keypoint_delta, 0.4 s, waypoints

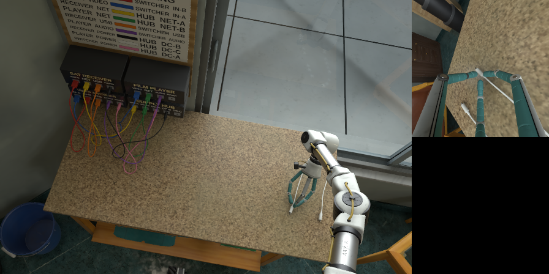R 492 1393 390, -27 71 -65, 28 70 65, 17, tips 0 -15 200, 13 7 199, -13 7 199. Base. Camera 1419, 8 89 44, 100 -8 0

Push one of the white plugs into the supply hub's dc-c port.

R497515496498495497501502503t500501500i500500500m499500500 B500500500
